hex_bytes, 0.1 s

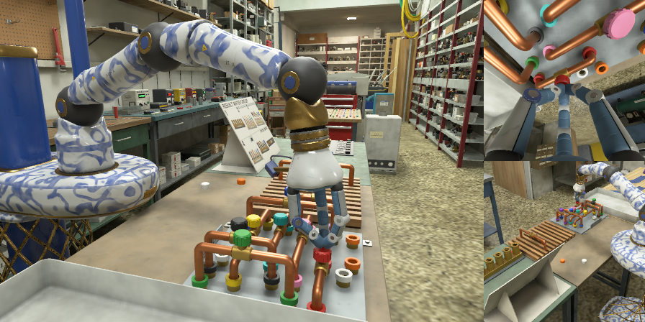R 129 256 498, 15 98 -11, 97 -12 23, 0, tips 0 -6 145, 4 4 146, -6 3 146. Base. Camera 338, 0 24 97, 100 1 0

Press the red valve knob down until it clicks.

85F83D79A7F87F87CCB5280077A81488985882577784E822800800800
